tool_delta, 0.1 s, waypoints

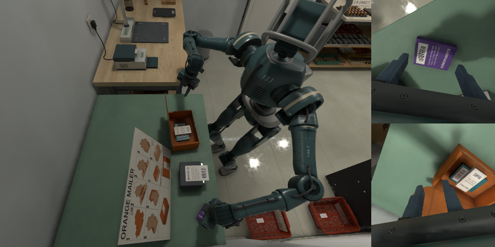R 22 700 666, -25 97 -4, 80 18 -57, 34. L 139 858 71, -14 99 9, -55 0 -83, 87. Base. Camera 901, 4 84 54, 100 -5 0

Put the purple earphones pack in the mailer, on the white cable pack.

R501500500500500499497 L506500522500500501497 B500500500
